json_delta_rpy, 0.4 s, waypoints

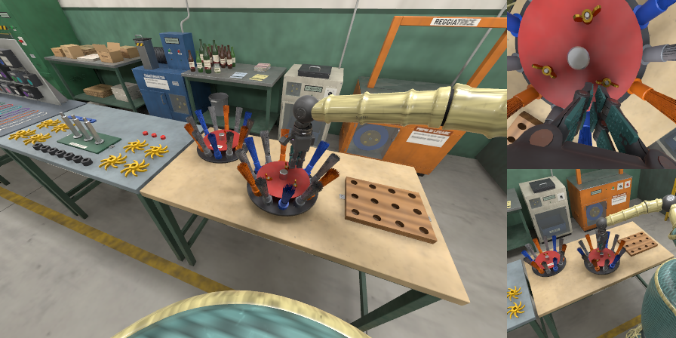R 739 21 138, 0 0 -100, 93 36 1, 8. Base. Camera 130 22 627, 72 21 -66, 28 -96 0

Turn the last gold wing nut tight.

{"arm": {"position": {"x": 5.3, "y": 19.6, "z": -1.2}, "rotation": {"roll": 0.0, "pitch": 0.1, "yaw": 48.1}, "grip": 0.20}, "base": {"forward": 0.1, "left": 0.0, "turn_left": 0.0}}
